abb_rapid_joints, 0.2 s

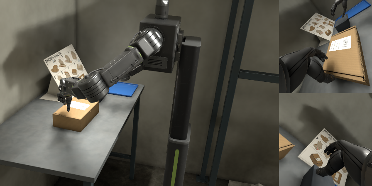R joints 3 51 -53 116 -50 -56 97, 456 -210 1002, 62 -3 -79, 79 -3 62, 53, tips 13 6 105, 18 72 105, 4 72 106, -10 72 102, -23 75 92. L joints 48 52 -78 102 63 -32 -5, 480 136 993, 6 -8 -100, -58 81 -10, 51, tips 12 -8 105, 20 -71 105, 6 -71 105, -8 -34 55, -18 -33 50. Torso joints 930. Base. Camera -125 1455 1699, 16 -91 -39, -98 -20 7
T_ROB_R: MoveAbsJ [3.0,50.5,-53.2,115.9,-50.4,-55.6,97.5], vmax, fine, tool0;
T_ROB_R: g_MoveTo 53.1;
T_ROB_R: Set_thumb [12.8,6.4,104.6];
T_ROB_R: Set_index [17.7,72.0,105.5];
T_ROB_R: Set_middle [3.7,72.2,105.5];
T_ROB_R: Set_ring [-10.1,72.0,102.2];
T_ROB_R: Set_little [-23.1,74.9,91.7];
T_ROB_L: MoveAbsJ [47.7,52.3,-78.1,102.4,62.8,-31.6,-4.6], vmax, fine, tool0;
T_ROB_L: g_MoveTo 50.7;
T_ROB_L: Set_thumb [12.4,-7.9,104.5];
T_ROB_L: Set_index [20.2,-71.3,105.4];
T_ROB_L: Set_middle [5.6,-71.1,105.1];
T_ROB_L: Set_ring [-8.1,-33.7,55.5];
T_ROB_L: Set_little [-18.1,-32.8,50.1];
Set_torso [930.3];
Set_base [0.0,0.0,0.0];

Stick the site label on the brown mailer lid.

T_ROB_R: MoveAbsJ [3.0,50.5,-53.2,115.9,-50.3,-55.7,97.4], vmax, fine, tool0;
T_ROB_R: g_MoveTo 53.2;
T_ROB_R: Set_thumb [12.7,6.2,104.5];
T_ROB_R: Set_index [17.7,72.2,105.5];
T_ROB_R: Set_middle [3.7,72.4,105.6];
T_ROB_R: Set_ring [-10.1,72.1,102.2];
T_ROB_R: Set_little [-23.2,75.7,91.8];
T_ROB_L: MoveAbsJ [47.8,59.5,-76.9,97.2,78.3,-25.0,-17.4], vmax, fine, tool0;
T_ROB_L: g_MoveTo 56.7;
T_ROB_L: Set_thumb [12.4,-4.6,104.5];
T_ROB_L: Set_index [20.2,-75.0,105.4];
T_ROB_L: Set_middle [5.6,-74.9,105.1];
T_ROB_L: Set_ring [-8.2,-33.8,54.9];
T_ROB_L: Set_little [-17.7,-32.7,49.4];
Set_base [0.1,0.0,0.0];
